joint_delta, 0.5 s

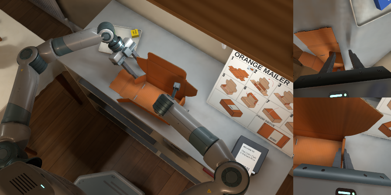R joints 99 30 -101 110 -106 78 80, 650 -99 34, 37 1 -93, 4 -100 1, 9. L joints 82 41 -78 82 109 -72 -50, 698 153 41, 2 -58 -82, 100 3 0, 55. Torso joints 550. Base. Camera 263 -349 1263, 26 30 -92, 60 -80 -9

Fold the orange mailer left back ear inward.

R501497497500494504508497 L433504548514546570463501 B500500500
